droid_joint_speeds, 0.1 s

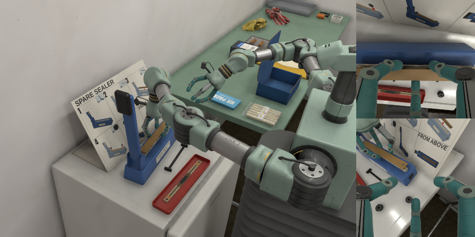R joints 100 71 -107 113 -98 38 -64, 545 -273 163, 55 51 -66, 24 -85 -46, 60, tips 0 -45 147, 39 23 146, -20 12 147. L joints 88 -8 -85 39 -133 115 -49, 603 -49 104, -5 1 -100, 54 -84 -3, 46, tips 0 36 146, 31 -17 147, -19 -11 150. Torso joints 370. Base. Camera 102 903 968, 32 -74 -59, -90 -44 6

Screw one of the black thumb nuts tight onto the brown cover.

[0.00, 0.00, 0.00, 0.00, 0.00, 0.00, 0.00, 0.58, 0.000, 0.000, 0.000, 0.000, 0.000, 0.000, 0.000, 0.000, 0.000, -0.06, 0.00, 0.00, 0.01, -0.01, -0.06, 0.04, 0.78, 0.000, 0.000, 0.000, 0.000, 0.000, 0.000, 0.000, 0.000, 0.000, 0.000, 0.000, 0.000, 0.00]
